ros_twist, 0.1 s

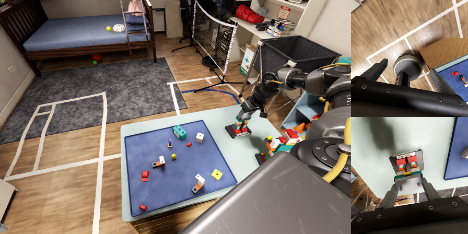R 429 -717 146, 25 -7 -97, 27 96 0, 61. L 399 320 299, 0 -1 -100, 48 -88 1, 110. Base. Camera 117 -45 778, 58 -39 -72, -56 -83 0

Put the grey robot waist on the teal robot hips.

right_twist: {linear: {x: 0.000, y: 0.000, z: 0.000}, angular: {x: 0.00, y: 0.00, z: 0.00}}
right_gripper: {position: 0.076}
left_twist: {linear: {x: 0.000, y: 0.000, z: 0.000}, angular: {x: 0.00, y: 0.00, z: 0.00}}
left_gripper: {position: 0.110}
cmd_vel: {linear: {x: 0.000, y: 0.000}, angular: {z: 0.00}}
